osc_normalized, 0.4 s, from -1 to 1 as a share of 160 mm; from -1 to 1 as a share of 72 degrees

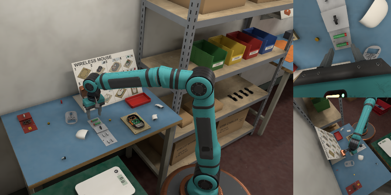R 735 136 849, 3 -2 -100, 44 90 0, 54. Camera -23 1036 1829, 36 -73 -58, -87 -49 8

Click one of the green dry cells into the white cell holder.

[0.000, -0.001, -0.009, 0.000, 0.000, 0.000, 0.01]
